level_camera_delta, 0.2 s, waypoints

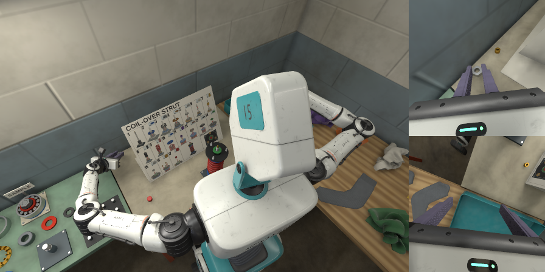R 380 828 685, 0 100 0, -76 0 65, 128. L -464 1016 638, 10 63 77, 99 1 -13, 25. Base. Camera 1856, 2 80 61, 100 -2 0

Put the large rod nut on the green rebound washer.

R500500500 L517456471500517499489 B500500500
